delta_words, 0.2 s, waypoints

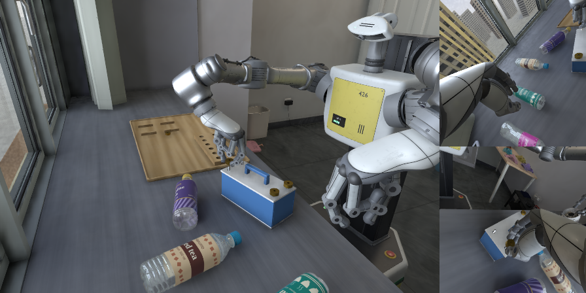R 27 395 740, 0 100 0, 89 0 -45, 15, tips 16 34 134, 26 66 135, 7 65 136, -11 46 60. L 208 289 361, 0 100 0, 100 0 -3, 24, tips 15 -31 134, 26 -70 135, 7 -71 136, -11 -43 71. Base. Camera 521, 0 43 90, 100 0 0

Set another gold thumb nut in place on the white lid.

R down 1 close 14t498516495i499493498m500492497r500500500 L right 0 close 1t500500500i500500500m500500500r500500500 B500500500
